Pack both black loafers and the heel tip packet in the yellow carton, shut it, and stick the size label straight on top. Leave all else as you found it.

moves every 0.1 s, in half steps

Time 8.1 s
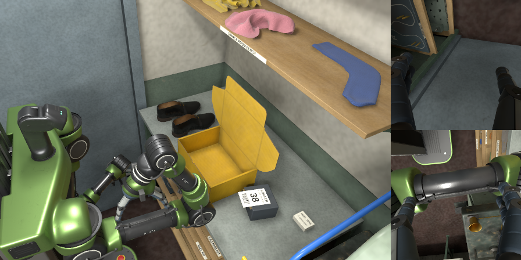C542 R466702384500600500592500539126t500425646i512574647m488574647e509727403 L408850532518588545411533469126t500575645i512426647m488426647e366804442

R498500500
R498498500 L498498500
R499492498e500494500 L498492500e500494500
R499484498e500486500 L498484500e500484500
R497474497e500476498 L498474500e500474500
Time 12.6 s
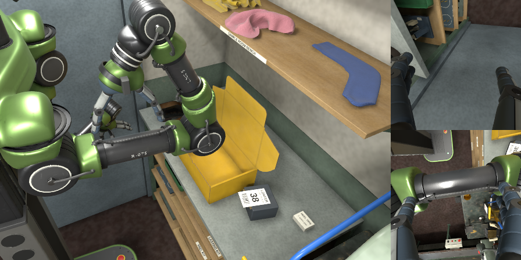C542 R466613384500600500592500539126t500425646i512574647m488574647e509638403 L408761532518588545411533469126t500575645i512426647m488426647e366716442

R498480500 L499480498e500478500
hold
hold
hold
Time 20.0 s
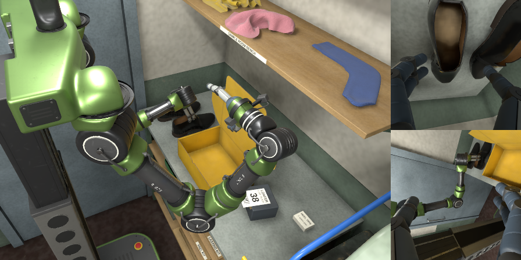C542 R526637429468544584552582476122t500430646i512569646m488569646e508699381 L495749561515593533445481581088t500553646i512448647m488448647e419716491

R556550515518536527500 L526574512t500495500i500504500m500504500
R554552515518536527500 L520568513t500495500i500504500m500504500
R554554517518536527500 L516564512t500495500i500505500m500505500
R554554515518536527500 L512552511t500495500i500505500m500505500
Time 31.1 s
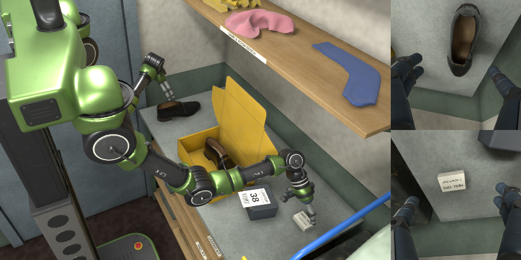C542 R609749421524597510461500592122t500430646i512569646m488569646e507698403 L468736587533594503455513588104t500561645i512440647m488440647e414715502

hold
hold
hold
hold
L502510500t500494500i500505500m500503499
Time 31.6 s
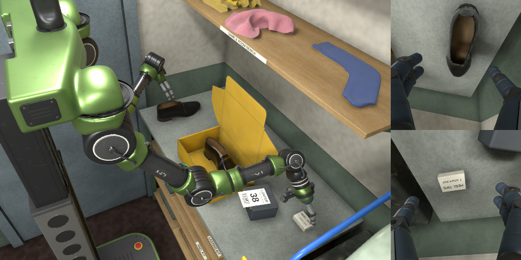C542 R609749421524597510461500592122t500430646i512569646m488569646e507698403 L468736587533594504454512588104t500561645i512440647m488440647e415715502

L507522504
L516544510t500494500i500505500m500504500
L525560514t500494500i500505500m500505500
L531574518t500494500i500505500m500506500
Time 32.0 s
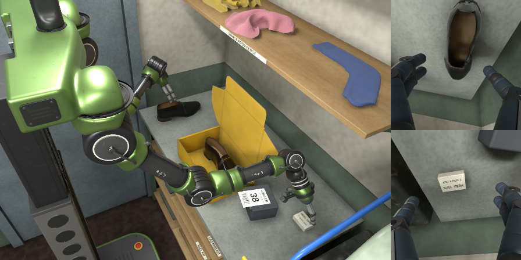C542 R609749421524597510461500592122t500430646i512569646m488569646e507698403 L471743589533594504455512588089t500553645i512447647m488446647e415715502

L531578516t500494500i500505500m500505500
L527576515t500494500i500505500m500505500
L524574512t500494500i500505500m500505500
L520568509t500494500i500505500m500505500
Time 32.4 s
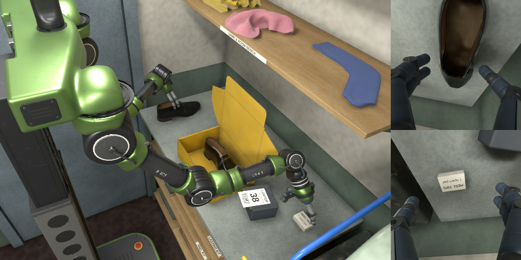C542 R609749421524597510461500592122t500430646i512569646m488569646e507698403 L476756592533594503455512588076t500545645i512453647m488452646e417714503

L517562508t500494500i500505500m500505500
L513550505t500495500i500505500m500505500
L509538504t500495500i500505500m500505500
Lt500495500i500505500m500505500
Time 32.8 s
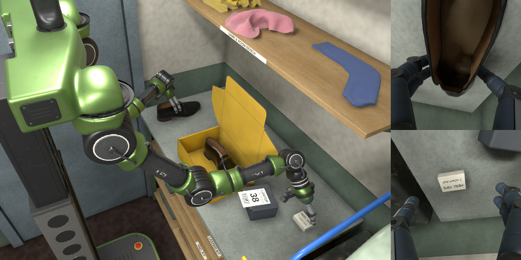C542 R609749421524597510461500592122t500430646i512569646m488569646e507698403 L478764593533594504455512588065t500539645i512458647m488456646e418714504

Lt500495500i500505500m500501500
Lt500500501i500505500
Lt500490499i500507500m500508500
Lt500480495i500515498m500517498
Lt500471491i500521496m500523497
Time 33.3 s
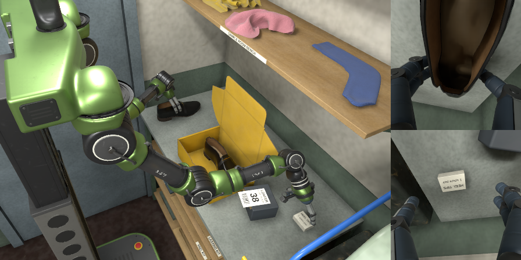C542 R609749421524597510461500592122t500430646i512569646m488569646e507698403 L478764593533594504454512588060t500536645i512460647m488457646e418714505

L499502498i500521496m500523497
L499502498t500472492i500523496m500525497
L499496498t500473492m500525496
L499486496500500498500
L499466496503502497500
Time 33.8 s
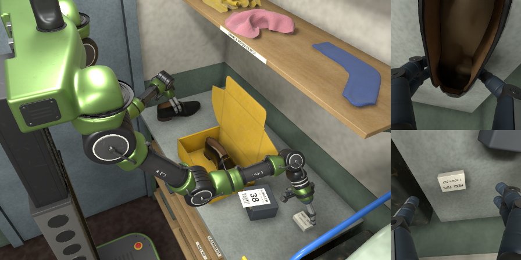C542 R609749421524597510461500592122t500430646i512569646m488569646e507698403 L478764593533594504454513588060t500536645i512461647m488457646e418714505

L498440493503506495500
L496418481504514493500
L496402464504524493500
L497404442503534495500
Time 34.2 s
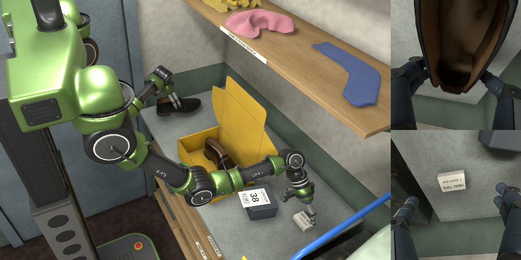C542 R609749421524597510461500592122t500430646i512569646m488569646e507698403 L478753591536593503460512591060t500536645i512461646m488458646e416714503

L501410420503542497500
L505422402500548498500
L506432388500550498500
L512438382498552500500
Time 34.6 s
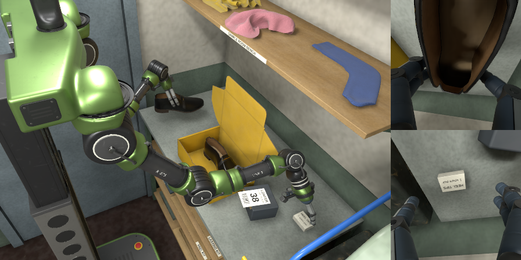C542 R609749421524597510461500592122t500430646i512569646m488569646e507698403 L479740577537593495483512598060t500536645i512461646m488458646e413716497

L517444377498552500500
L523448378499552498500
L531452380499552498500
L539454380499552498500
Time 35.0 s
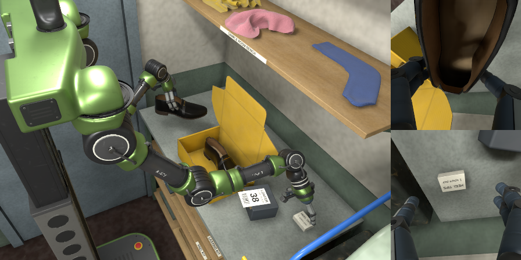C542 R609749421524597510461500592122t500430646i512569646m488569646e507698403 L482732557534593485512512599060t500536645i512461646m488458646e409717491

L547458382499552498500
L551462383499552498500
L555468384499552498500
L559472384499552498500
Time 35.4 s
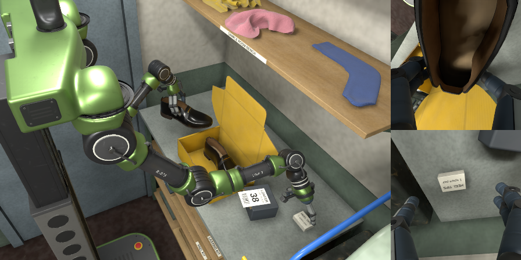C542 R609749421524597510461500592122t500430646i512569646m488569646e507698403 L490726538529593476539512591060t500536645i512461646m488458646e410717489

L560480385499552498500
L563486383497552497500
L563492383497552497500
L563498382497552497500
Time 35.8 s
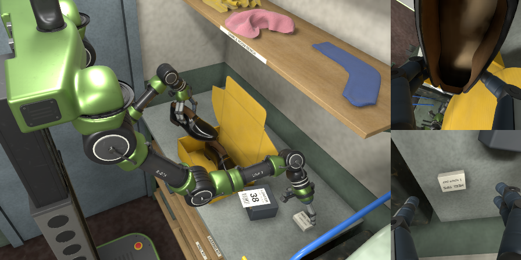C542 R609749421524597510461500592122t500430646i512569646m488569646e507698403 L500724520521592468564512576060t500536645i512461646m488458646e413717489

L561504381498552500500
L559508383498550500500
L556514386498548500500
L549516401499542498500
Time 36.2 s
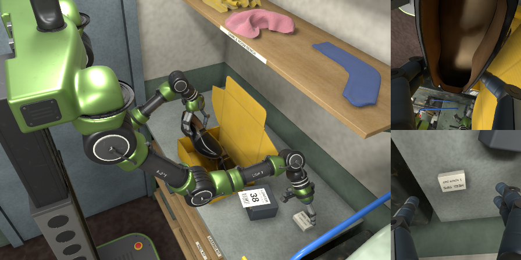C542 R609749421524597510461500592122t500430646i512569646m488569646e507698403 L510725501510592463582513555060t500536645i512461646m488458646e419716488

R498498500 L538514421499534498500
L525508446499522498500
L511504472
hold
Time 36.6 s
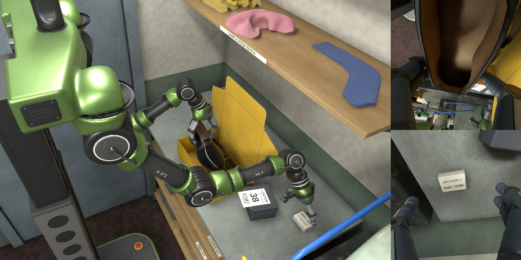C542 R609749421524597510461500592122t500430646i512569646m488569646e507698403 L515727491505592462590512542060t500536645i512461646m488458646e422715487

hold
L498498500
hold
L498498500
L498508500
